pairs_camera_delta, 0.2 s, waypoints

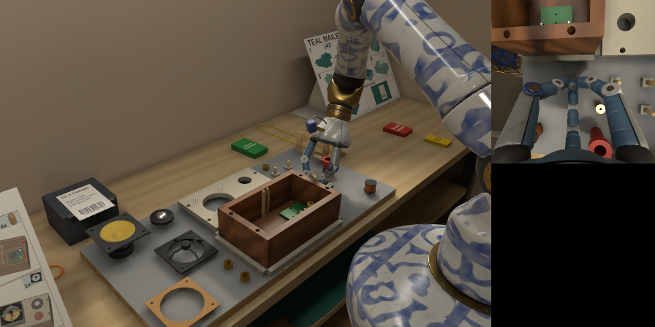R 171 40 1002, -26 96 9, -26 -16 95, 15, tips 0 -16 147, 13 8 147, -13 8 146. Base. Camera 584, 0 -87 -49

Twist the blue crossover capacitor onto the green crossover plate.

position x=+0 y=-3 z=-2 grip=-15 thumb thumb_x=+0 thumb_y=+6 thumb_z=-3 index index_x=-7 index_y=-5 index_z=-4 middle middle_x=+5 middle_y=-2 middle_z=-2 | base forward=+0 left=+0 turn_left=+0.0
